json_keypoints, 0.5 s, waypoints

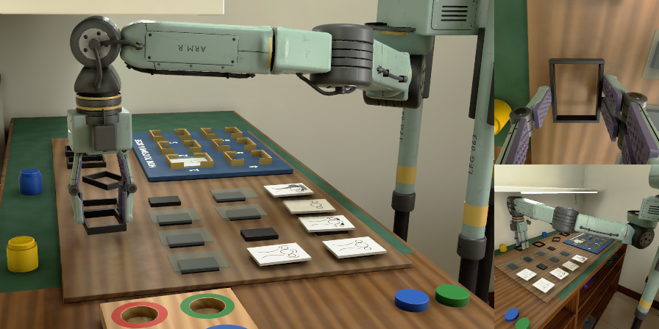R 821 245 856, 0 1 -100, -100 -10 0, 55. Base. Camera 899 1250 1209, -28 -92 -27, -96 28 2
{"arm": {"points": [820.4, 244.4, 976.5, 857.9, 248.8, 856.6, 783.4, 241.7, 856.4]}, "base": [0.0, 0.0, 0.000]}

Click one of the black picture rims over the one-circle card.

{"arm": {"points": [742.9, 115.3, 978.1, 767.9, 136.5, 858.1, 716.8, 94.4, 858.2]}, "base": [-0.1, 0.0, 0.000]}
